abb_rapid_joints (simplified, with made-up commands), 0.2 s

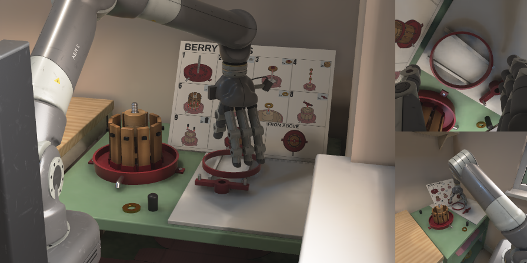R joints -6 48 -46 79 12 81 78, 655 -241 79, 0 0 -100, -82 -58 0, 152, tips 0 -90 177, 30 92 178, 0 89 178, -30 91 178. Torso joints 624. Base. Camera -818 -510 683, 91 22 -36, 24 -97 1
MoveAbsJ [-5.9,47.6,-46.1,78.5,11.7,80.9,78.1], v10, fine, tool0;
g_MoveTo 152.3;
Set_thumb [0.0,-89.8,177.2];
Set_index [30.3,91.7,178.0];
Set_middle [0.0,89.1,178.4];
Set_ring [-30.3,91.4,177.9];
Set_torso [624.0];
Set_base [0.0,0.0,0.0];

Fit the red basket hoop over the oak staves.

MoveAbsJ [-5.9,47.7,-46.1,78.5,11.8,80.8,78.1], v10, fine, tool0;
Set_thumb [0.0,-92.5,176.2];
Set_index [30.3,90.8,178.4];
Set_middle [0.0,90.8,177.9];
Set_ring [-30.3,90.6,178.2];
Set_base [0.1,0.0,0.0];
